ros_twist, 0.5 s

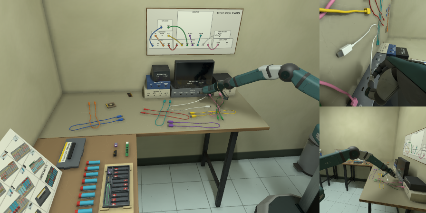R 545 -658 880, -10 -75 -66, 99 -11 -2, 5, tips 18 32 107, 18 59 108, 7 45 63. Base. Camera 1046 766 1633, -10 -85 -51, -99 10 2

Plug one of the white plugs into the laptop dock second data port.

twist: {linear: {x: -0.018, y: -0.021, z: -0.003}, angular: {x: 0.09, y: 0.02, z: -0.06}}
gripper: {position: 0.000}
thumb: {thumb_x: 0.000, thumb_y: 0.000, thumb_z: 0.000}
index: {index_x: 0.000, index_y: 0.002, index_z: 0.002}
middle: {middle_x: 0.000, middle_y: 0.000, middle_z: 0.000}
cmd_vel: {linear: {x: 0.000, y: 0.000}, angular: {z: 0.000}}
